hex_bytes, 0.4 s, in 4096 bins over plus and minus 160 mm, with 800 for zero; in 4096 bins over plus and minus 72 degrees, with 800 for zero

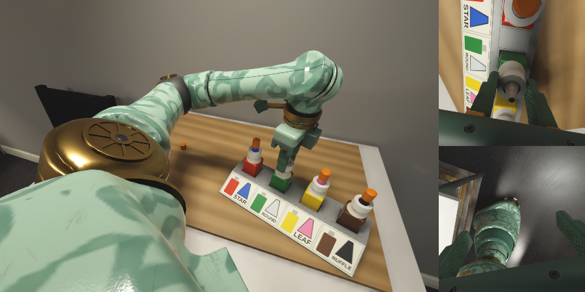R 403 229 -238, 0 100 1, 24 1 -97, 110. L 161 364 348, 0 100 0, 68 0 73, 34. Base. Head 63 42. Camera 496, 0 67 74, 100 0 0

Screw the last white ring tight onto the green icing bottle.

8008008008008008000007FB7FC802801802821C4D800800800800800
